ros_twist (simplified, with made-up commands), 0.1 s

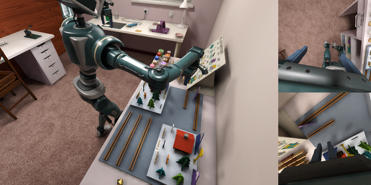R 380 -544 1031, 0 0 -100, -99 -11 0, 19. L 338 244 1201, 0 0 -100, 0 -100 0, 110. Base. Camera -296 -812 1601, 49 51 -71, 73 -69 0

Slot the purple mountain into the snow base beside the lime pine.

right_twist: {linear: {x: 0.070, y: -0.062, z: -0.018}, angular: {x: -0.02, y: 0.01, z: -1.36}}
right_gripper: {position: 0.019}
left_twist: {linear: {x: 0.000, y: 0.000, z: 0.000}, angular: {x: 0.00, y: 0.00, z: 0.00}}
left_gripper: {position: 0.110}
cmd_vel: {linear: {x: 0.000, y: 0.000}, angular: {z: 0.00}}
